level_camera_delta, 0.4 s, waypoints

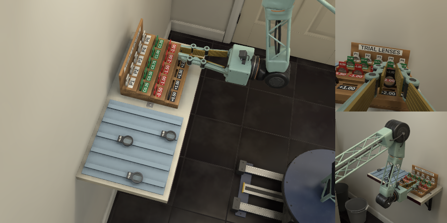R 130 1072 843, -97 4 25, 25 0 97, 22. Base. Camera 1146, 5 87 49, 100 -6 0

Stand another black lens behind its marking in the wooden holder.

R499501501500500500490 B500500500
